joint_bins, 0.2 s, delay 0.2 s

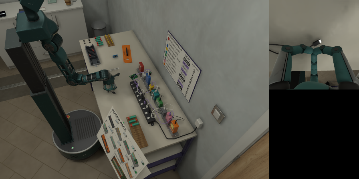R joints 27 4 112 38 -108 94, 406 -101 39, 12 -13 -99, -33 -94 8, 3, tips 0 -12 136, 5 3 137, -10 6 137. Torso joints 733. Base. Camera 221 -1145 1298, 22 60 -77, 94 -34 1

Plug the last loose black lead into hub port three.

128 128 129 128 127 129 0 128 123 134 138 134 139 120 133 138 128 128 128 128
